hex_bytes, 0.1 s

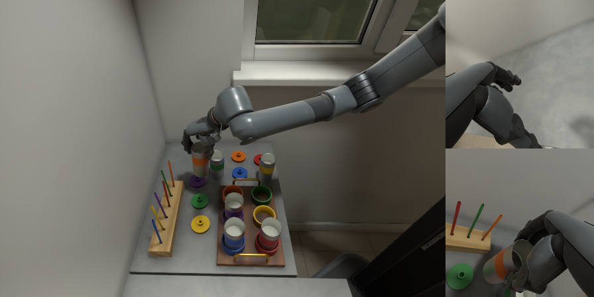R -75 489 505, -1 100 1, -87 -1 49, 47, tips 16 14 124, 26 77 125, 6 77 125, -14 43 56. L 283 383 -31, 0 100 0, 87 0 49, 96, tips 17 13 122, 29 -106 123, 6 -107 125, -18 -107 121. Base. Camera 686, 0 69 73, 100 1 0

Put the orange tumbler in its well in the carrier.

7F66E584681280A7DCAAB800800800800800800800800800800800800800800800800800800000800800800800800800800800800800800800800800800
